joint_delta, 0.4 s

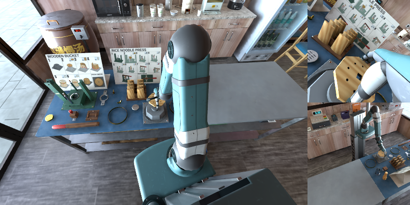R joints 8 26 139 -22 8, 484 -37 124, 1 8 -100, 97 -24 -1, 96, tips 12 -19 119, 22 108 121, 4 109 122. Torso joints 654. Base. Head -19 56. Camera 7 149 835, 53 -19 -83, -33 -94 0

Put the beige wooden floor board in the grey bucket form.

R478488548467517500t498509502i500489503m500490501 B500500500 E501500
